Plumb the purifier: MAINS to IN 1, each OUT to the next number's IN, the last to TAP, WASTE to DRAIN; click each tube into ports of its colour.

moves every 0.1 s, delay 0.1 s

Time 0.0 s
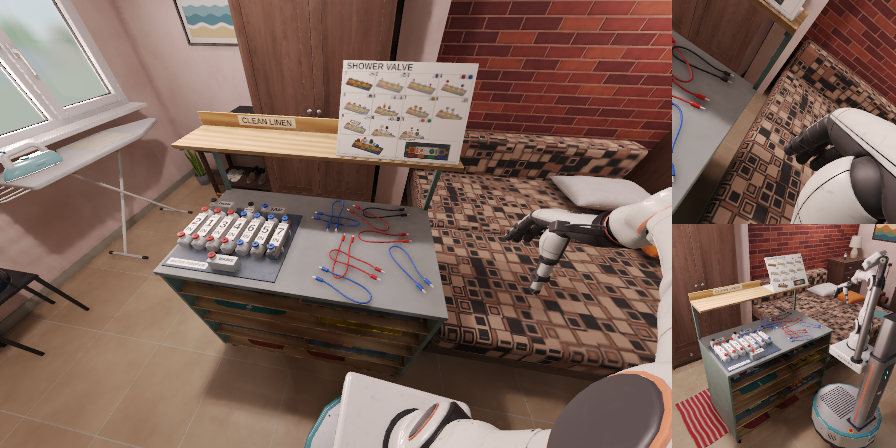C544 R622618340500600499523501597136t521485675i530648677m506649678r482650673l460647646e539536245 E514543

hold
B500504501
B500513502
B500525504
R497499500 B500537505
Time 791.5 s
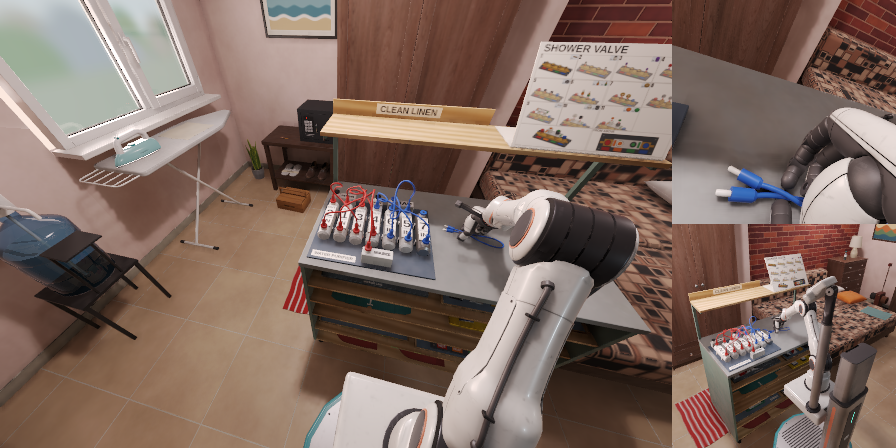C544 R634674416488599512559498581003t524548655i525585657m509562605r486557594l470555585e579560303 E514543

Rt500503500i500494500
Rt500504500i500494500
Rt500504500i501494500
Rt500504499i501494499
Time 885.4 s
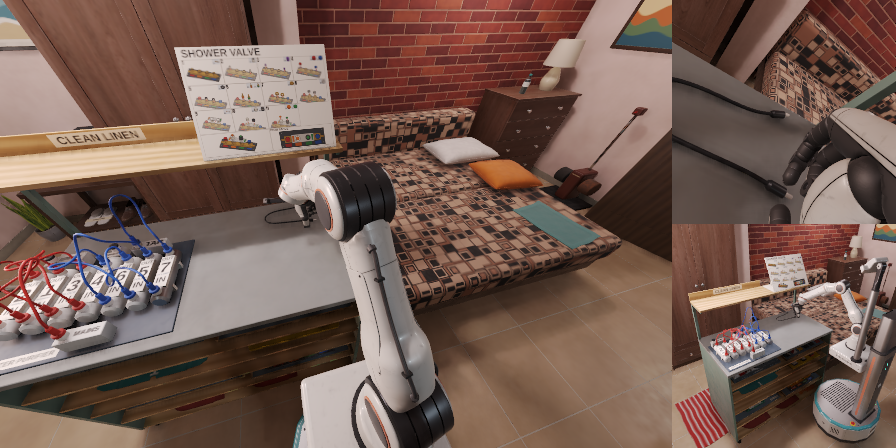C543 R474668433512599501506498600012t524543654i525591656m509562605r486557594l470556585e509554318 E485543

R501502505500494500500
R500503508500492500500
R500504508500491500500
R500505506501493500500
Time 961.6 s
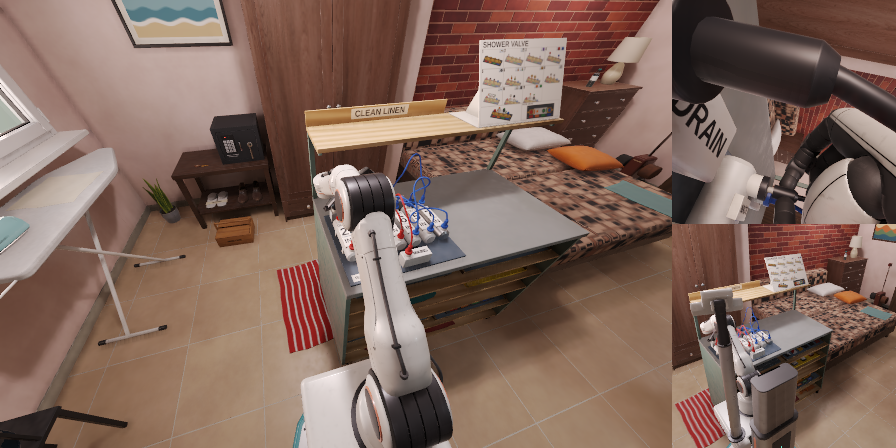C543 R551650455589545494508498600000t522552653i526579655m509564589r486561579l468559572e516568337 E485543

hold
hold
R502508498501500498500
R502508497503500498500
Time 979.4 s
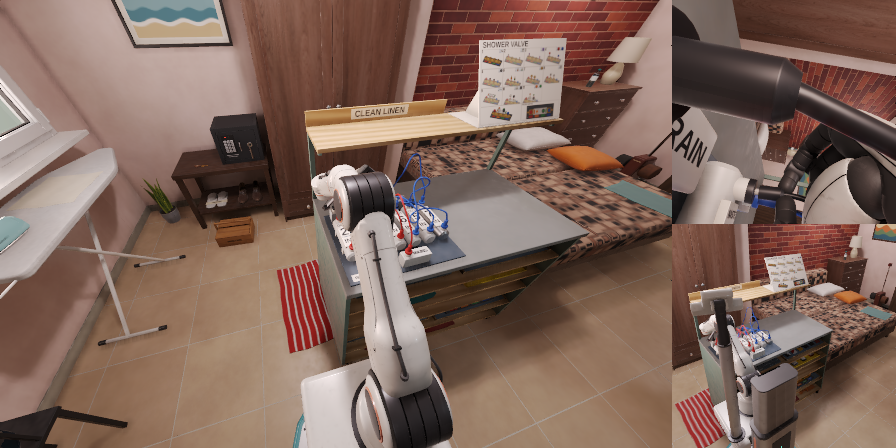C543 R550647456590545498508488599000t522554653i527576656m509564589r486561580l468559572e515567336 E485543

R505511496
R505513496
R504515496
R504517496
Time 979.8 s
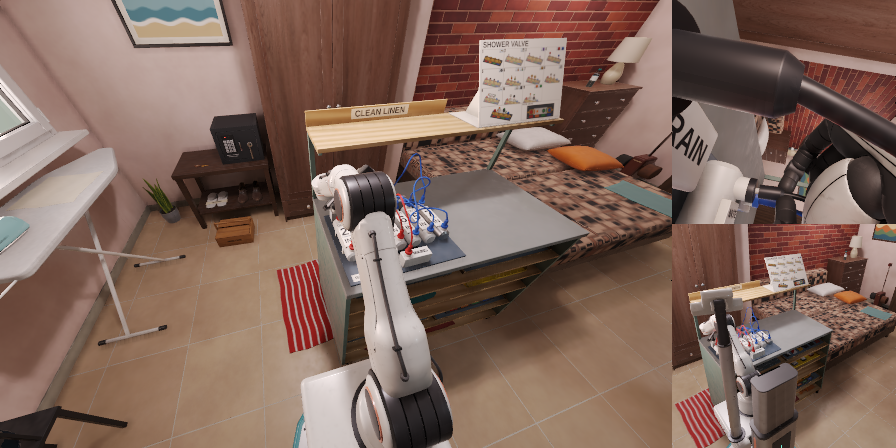C543 R551647455590545498508488599000t522554653i527576656m509564589r486561580l468559572e516567336 E485543

R504519496
R504519497
R503518497
R503519497
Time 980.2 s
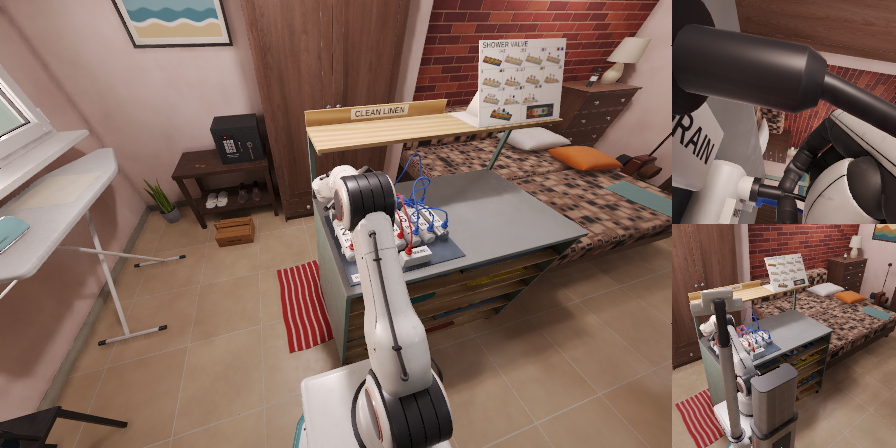C543 R551648455589545498508488599000t521555652i527576655m509564589r486561580l468559572e516567336 E485543

hold
hold
R503512497
R503506497
R503500497
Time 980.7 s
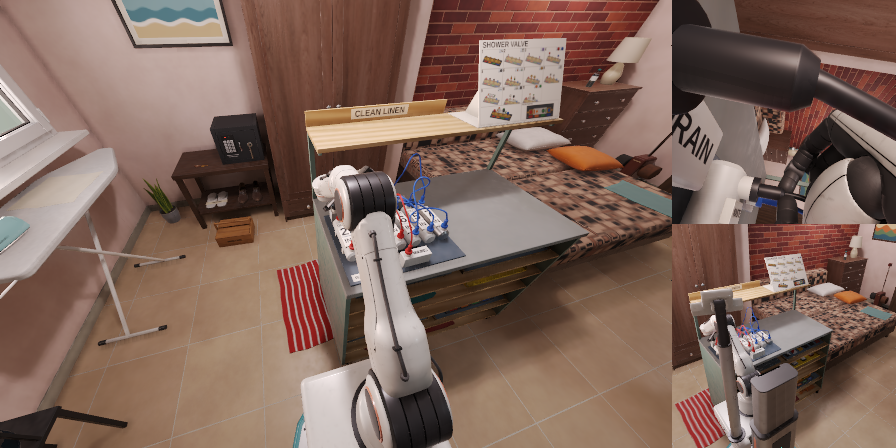C543 R551647455589545498508488599000t521555652i527576655m509564589r486561580l468559572e516567335 E485543

R503495497
R502495497
hold
R502496498i506473481
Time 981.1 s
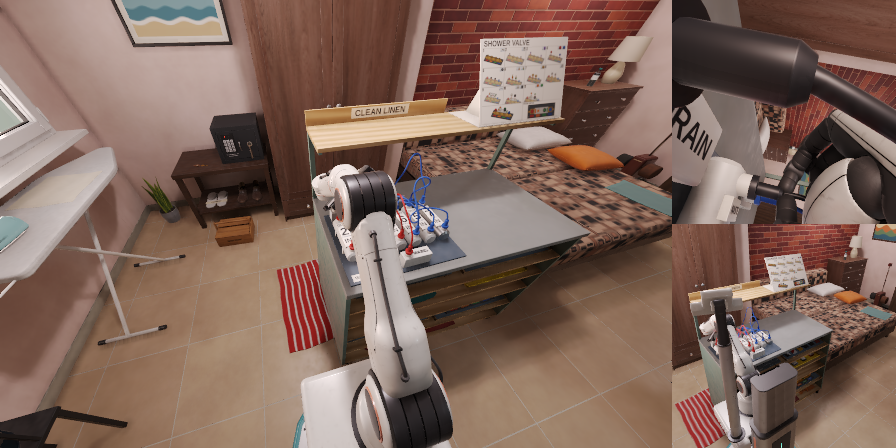C543 R551647454590544497508489599000t522555653i527575655m509564589r486561580l468559572e516566334 E485543

hold
R500499499
hold
hold
hold
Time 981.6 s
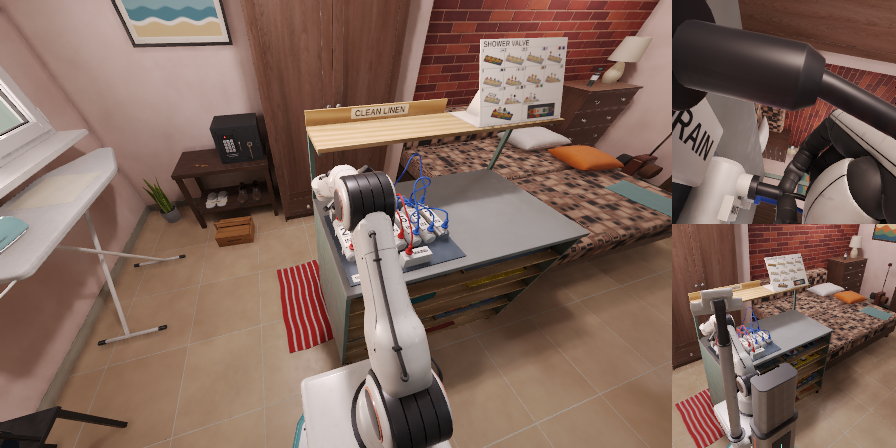C543 R551647454590544497509489599000t521555653i527575655m509564589r486561580l468559572e515567335 E485543

R500499499
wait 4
Rt507523487i505477485m500500501r500500501l501500501
Rt505509495i502492494m500497505r500499502l501498505
Rt503493501i499509500m499499509r500498507l502497510
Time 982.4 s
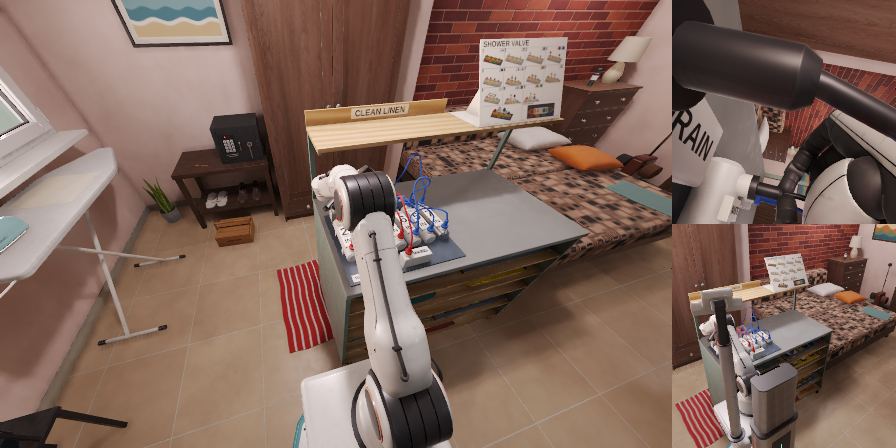C543 R551647454590544497508489599000t521555653i527575655m509563591r486561581l469558574e515567335 E485543

Rt503488502i498515501m499499513r500497511l501498506
Rt503488503i498515502
Ri498508501m500500507r500499506l500500502
Rt500498500i499501500
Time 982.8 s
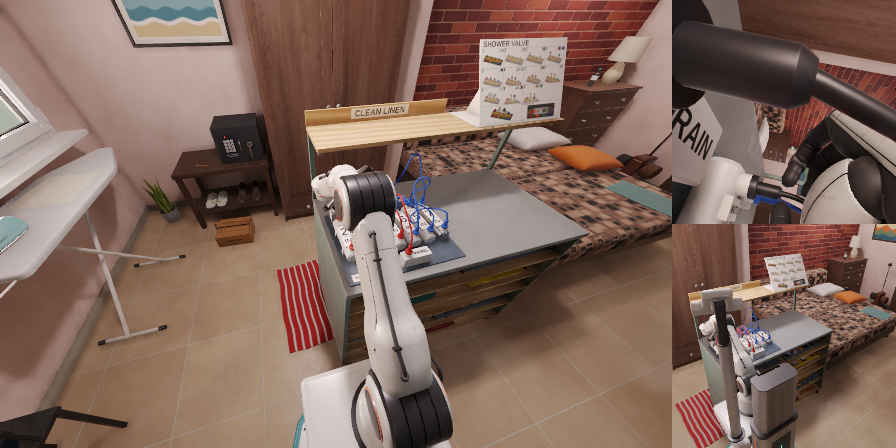C543 R551647454590544497508490599012t525543655i525591657m509562604r486558592l469556580e515567335 E485543

Ri500499500r500499502
R498496499l501500502
R492491499t500501500
R483489501499499500500l501500502
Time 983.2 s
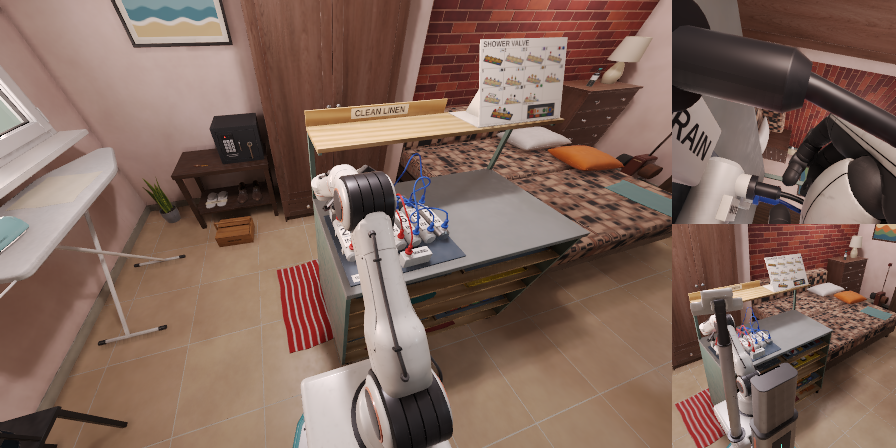C543 R549645454590544497508489599012t525543655i525591657m509562605r486557594l470556583e515566334 E485543

R475493503496497500500l500499501
R471497506493496500500
R468498508493496501500
R466498509495496501500
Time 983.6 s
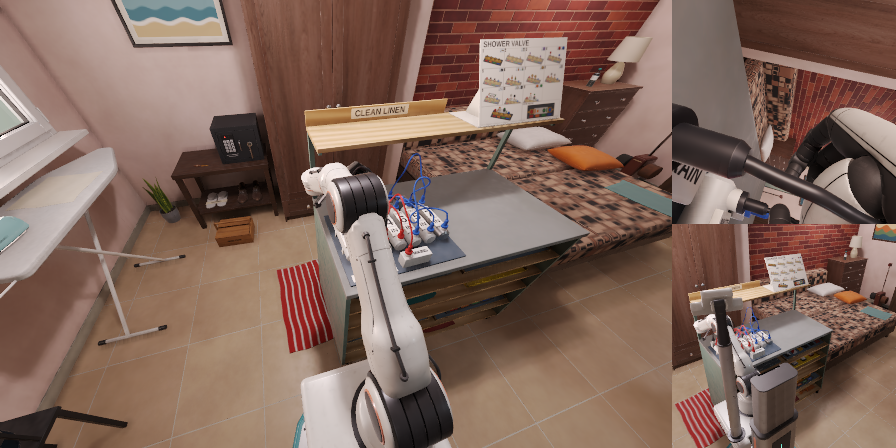C543 R537643457590544498504498600011t525543655i525591657m509562605r486557594l469555584e511569335 E485543

R467498509498497500500
R475497507500498500500
hold
R500499499
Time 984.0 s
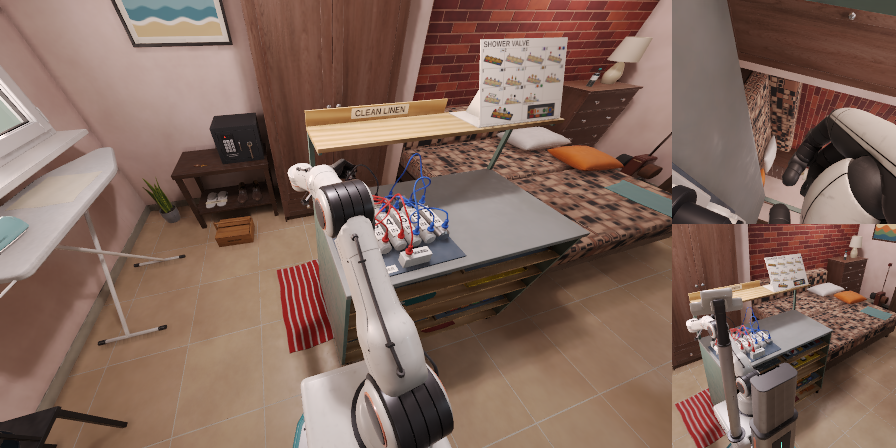C543 R527643460590543499501500600011t525543655i525591657m509562605r486557594l469555584e506573337 E485543

hold
R501499499
R493498500500499500500t499497500i499502500
R478498502500498500500
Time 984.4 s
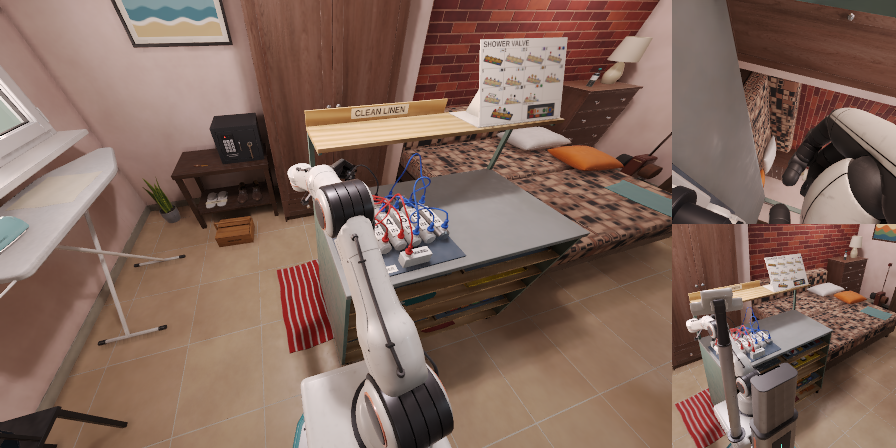C543 R526643460590544500500500600012t525543655i525591657m509562605r486557594l469555584e506572337 E485543

R467498503500497500500
R463498501500496500500t500498500
R465498497500496500500t500499500
R466498492500496500500
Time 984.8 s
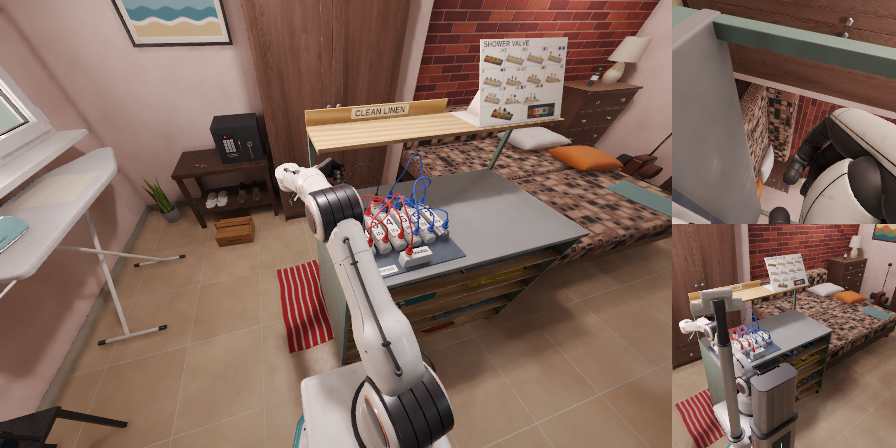C543 R511643461590544505495500600016t524540655i524593657m509562606r486557594l469555584e500576336 E485543

R466498489500496501500
R468499486500496501500t500501500
R469499483500496501500
R470499481500496502500
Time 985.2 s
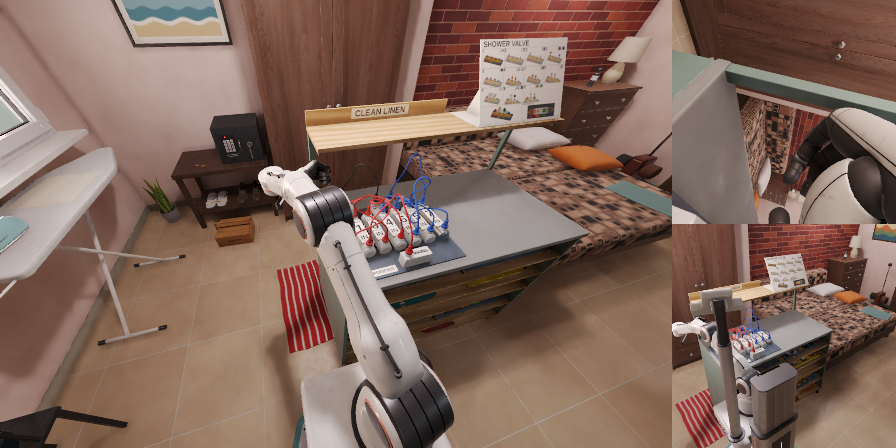C543 R498642456589544510489500599016t524540655i524593657m509562606r486557594l469555584e496575334 E485543

R471499480500496502500
R471499479499496502500
R473498478499497502500
R475495476499497502500
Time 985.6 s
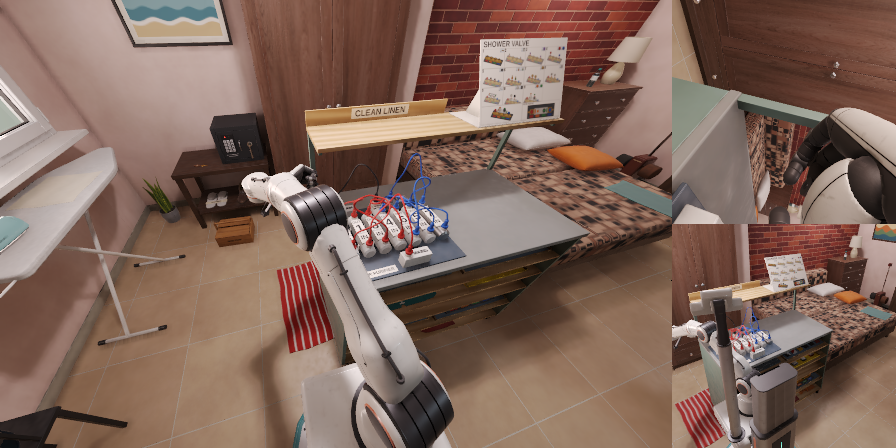C543 R483642447587546516482500598015t524540655i524593657m509562606r486557594l469555584e492569326 E485543

R477494473499497503500
R478492472499497503500
R480491471499497503500
R480492471499497503500
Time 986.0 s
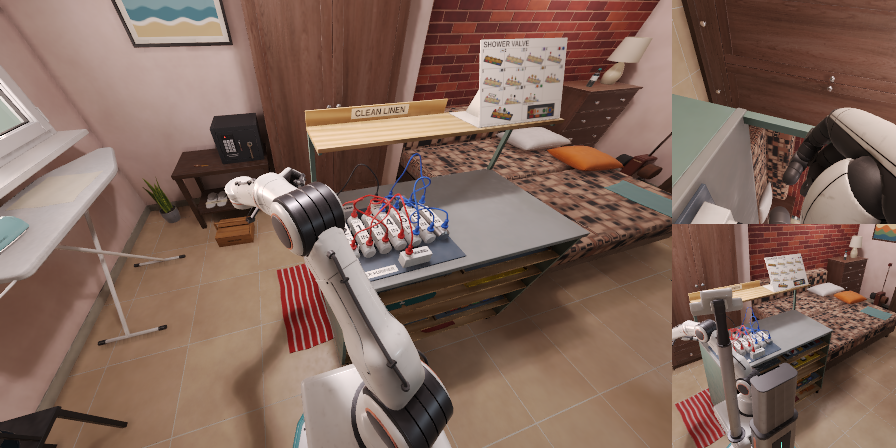C543 R473640436584550520477500597015t524540655i524593657m509562606r486557594l469555584e491563318 E485543

R481491471499498503500
R482490471499498503500
R485487469498498504500
R490484468498499505500
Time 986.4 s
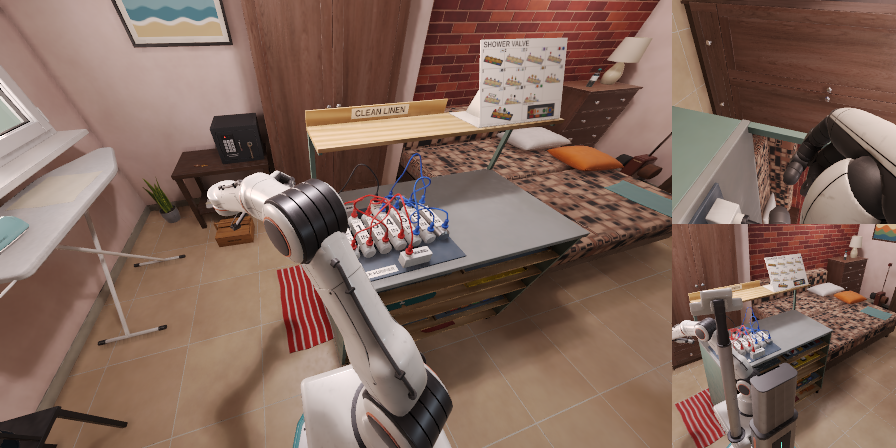C543 R465637425582553523473500596015t524540655i524593657m509562606r486557594l469555584e492558312 E485543

R494483469498500506500
R495482469498499507500
R496481469497499507500
R496482469497500506500
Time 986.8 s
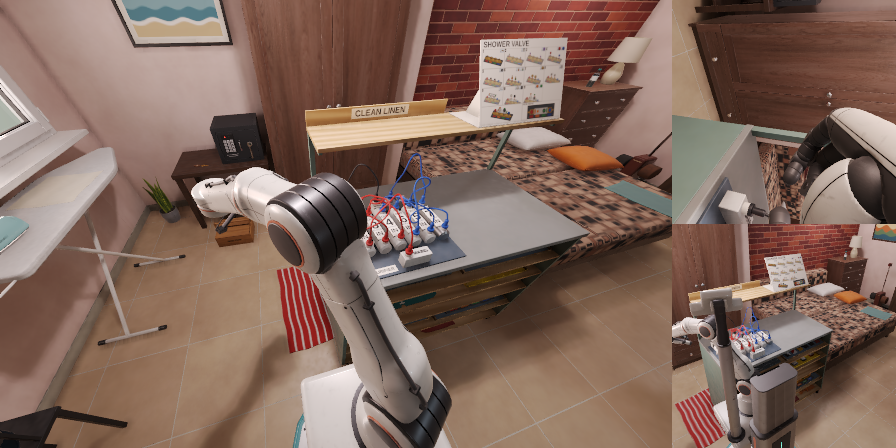C543 R461629410575562524470499595015t524540655i524593657m509562606r486557594l469555584e499548300 E485543

R496484472498500505500
R497487477498500504500
R499490485498500503500
R500495494
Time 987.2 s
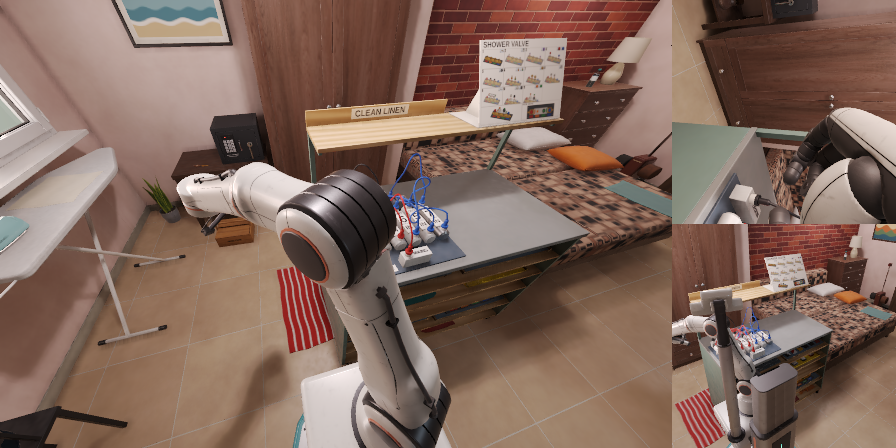C543 R459624400571567523469499595015t524540655i524593657m509562606r486557594l469555584e504544293 E485543

hold
hold
hold
R502499499
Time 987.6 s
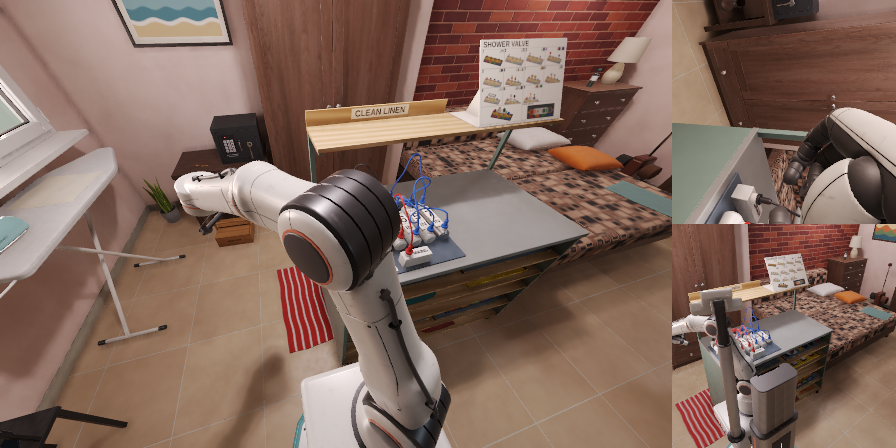C543 R459624400571567522470500595015t524540655i524593657m509562606r486557594l469555584e504544293 E485543

R502497498
R503488490500499501500
R505478480499497503500
R508467471499495504500
R509462466499495504500
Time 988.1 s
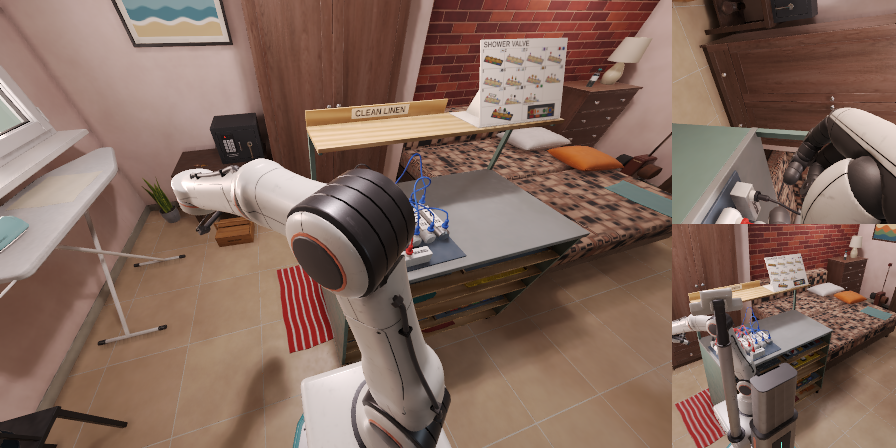C543 R460618394568569524467500594015t524541655i524593657m509562606r486557594l469555584e512540286 E485543

R509459464498495504500
R509459463497495504500
R511459465496494503500
R514460466494494502500
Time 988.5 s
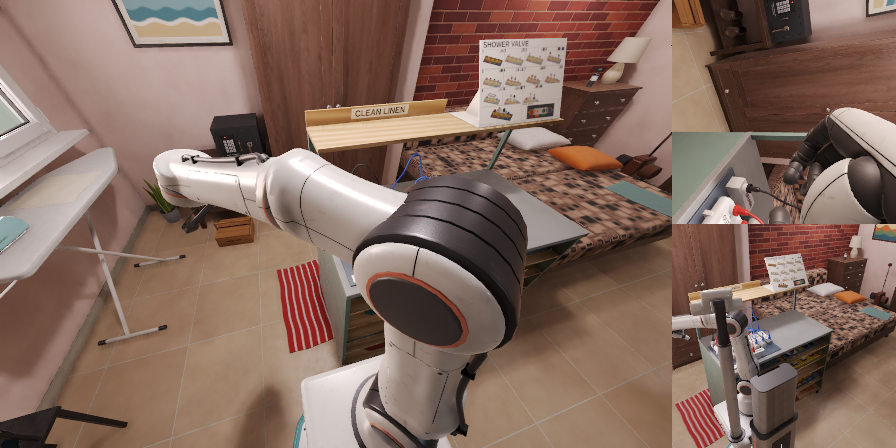C543 R463603382563573528460499591015t524541655i524593657m509562606r486557594l469555584e523536276 E485543

R517460468492494500500
R519461469490494499500
R520462470489494498500
R520462471489494498500
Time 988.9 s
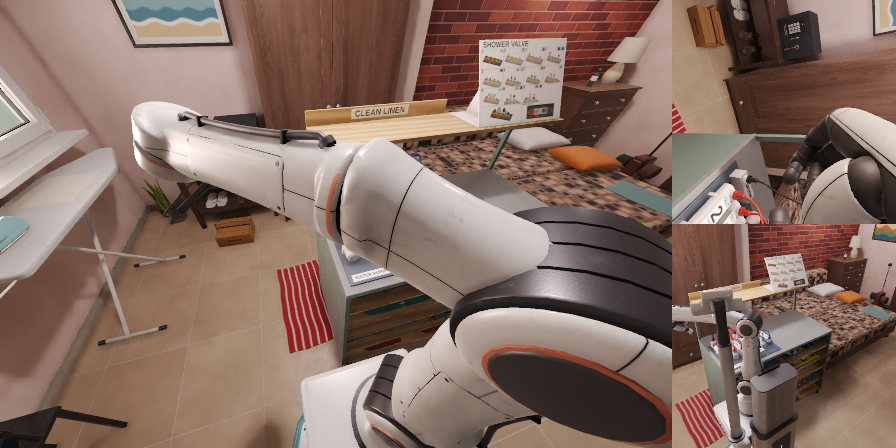C543 R470585366559576527449509586015t524540655i524593657m509562606r486557594l469555584e540536265 E485543

R518465473489494498500
R516469476490495498500
R513474481492496498500
R510480486494497498500
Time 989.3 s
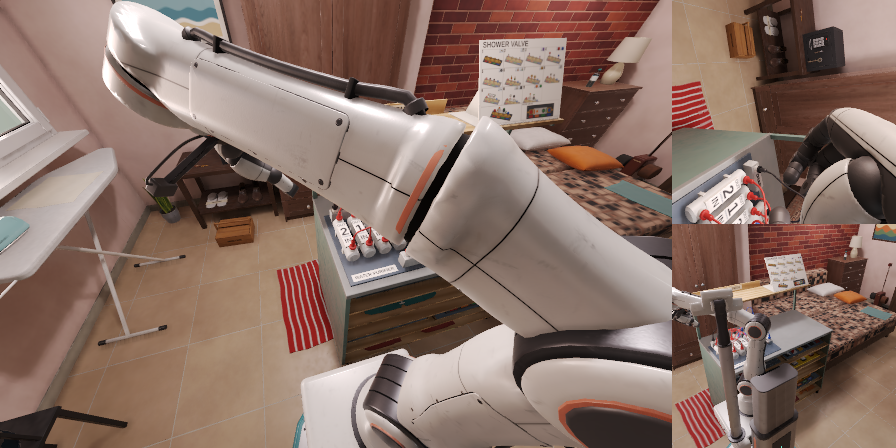C543 R477571355559578522442522579015t524540655i524593657m509562606r486557594l469555584e545537262 E485543

R506489492
hold
hold
hold
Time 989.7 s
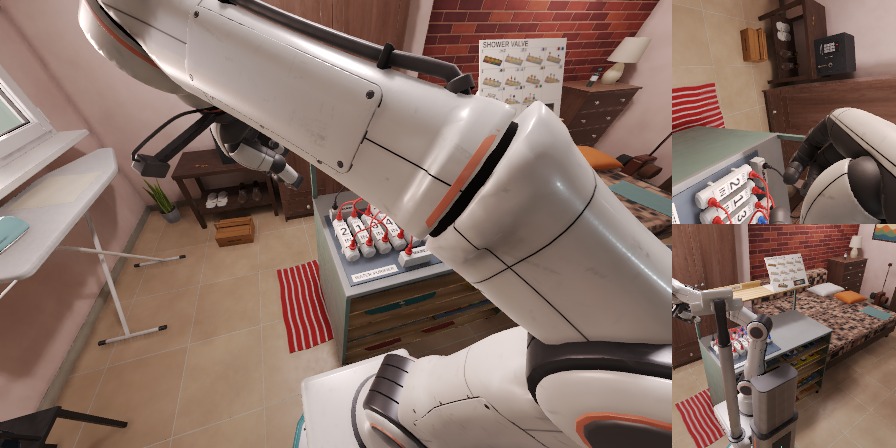C543 R479567352559578520441525577015t524540655i524593657m509562606r486557594l469555584e545537262 E485543

hold
hold
R502500501
hold
hold
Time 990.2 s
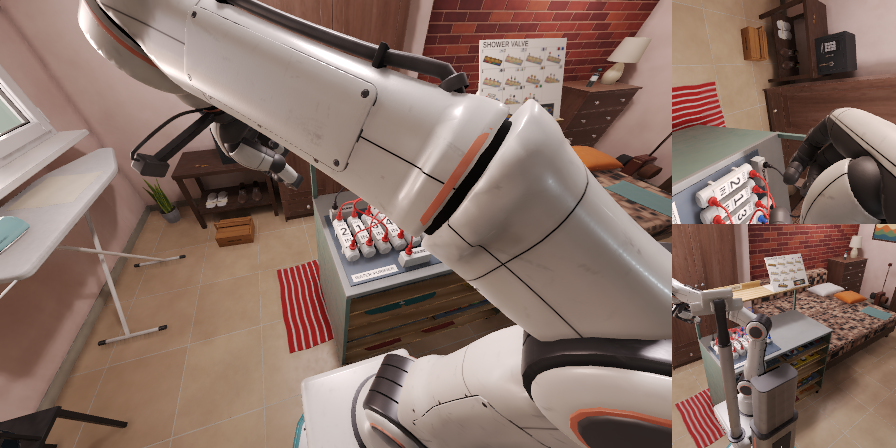C543 R479567352560578520441526577015t524540655i524593657m509562606r486557594l469555584e545537262 E485543

R501499500
hold
hold
hold
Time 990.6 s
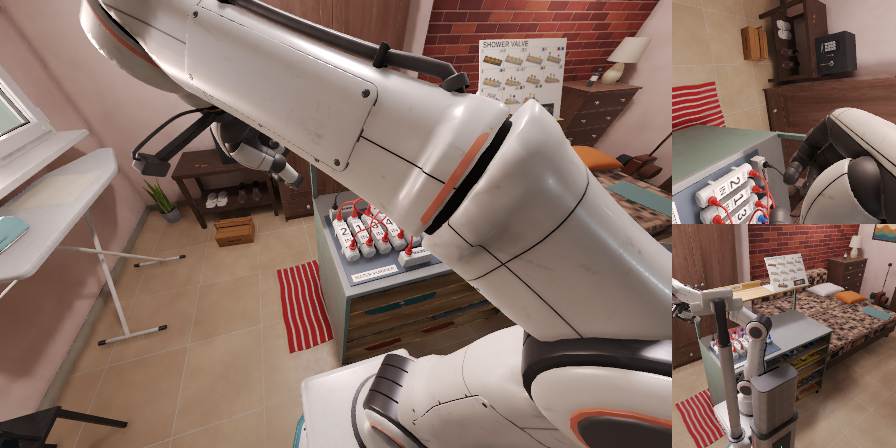C543 R479567352559578520441526577015t524540655i524593657m509562606r486557594l469555584e545537262 E485543

hold
hold
hold
hold
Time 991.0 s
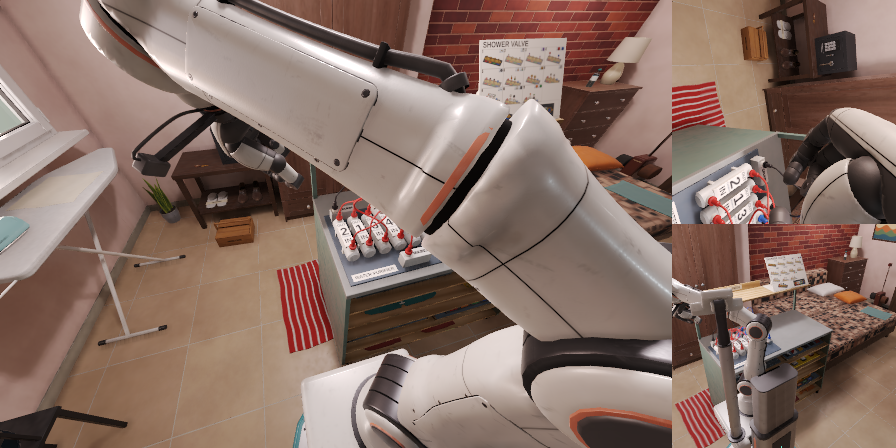C543 R479567352559578520441526577015t524540655i524593657m509562606r486557594l469555584e545537262 E485543

done
